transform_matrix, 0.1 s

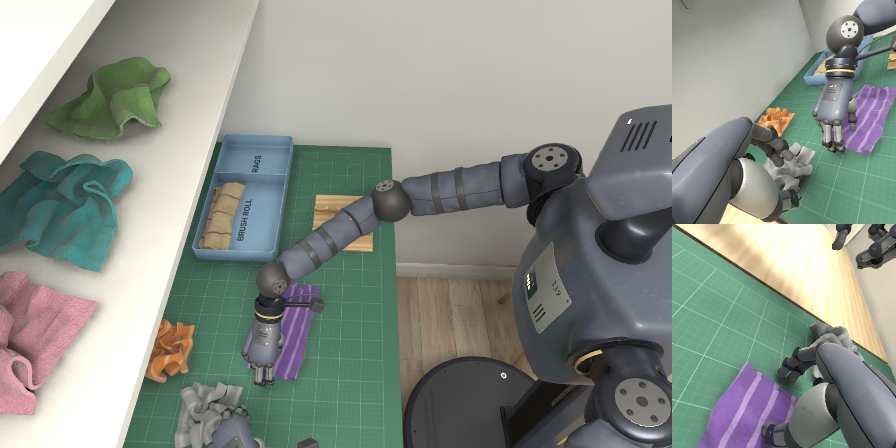R 623 21 798, -1 -2 -100, 22 98 -2, 55, tips 15 12 124, 24 82 125, 6 82 125, -10 40 66, -21 39 60. L 628 202 929, -1 -35 -94, -69 68 -25, 29, tips 15 -25 124, 23 -69 125, 7 -69 125, -10 -40 66, -22 -39 59. Base. Camera 463 447 1840, 3 -63 -78, -100 -4 0
right matrix: -0.976 0.220 -0.005 0.623 0.220 0.975 -0.017 0.021 0.001 -0.018 -1.000 0.798; gripper: 0.055; thumb: 0.015 0.012 0.124; index: 0.024 0.082 0.125; middle: 0.006 0.082 0.125; ring: -0.010 0.040 0.066; little: -0.021 0.039 0.060
left matrix: -0.727 -0.687 -0.014 0.628 -0.639 0.684 -0.353 0.202 0.252 -0.248 -0.935 0.929; gripper: 0.029; thumb: 0.015 -0.025 0.124; index: 0.023 -0.069 0.125; middle: 0.007 -0.069 0.125; ring: -0.010 -0.040 0.066; little: -0.022 -0.039 0.059
base: 0.000 0.000 0.000

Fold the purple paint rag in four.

right matrix: -0.976 0.220 -0.005 0.623 0.220 0.975 -0.026 0.021 -0.001 -0.026 -1.000 0.794; thumb: 0.015 0.011 0.124; index: 0.024 0.083 0.125
left matrix: -0.727 -0.686 -0.014 0.628 -0.639 0.684 -0.353 0.202 0.252 -0.248 -0.936 0.929; gripper: 0.030; middle: 0.007 -0.070 0.125; ring: -0.010 -0.040 0.067; little: -0.021 -0.040 0.059
